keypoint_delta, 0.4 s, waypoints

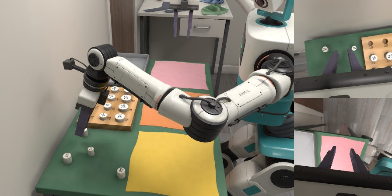R 167 470 1258, -2 100 -9, 99 0 -12, 50. L -199 547 662, -33 94 4, 13 0 99, 33. Base. Camera 1468, 0 55 83, 100 0 0

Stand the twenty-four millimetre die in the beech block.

R500500500 L469511433498500498498500498 B500500500
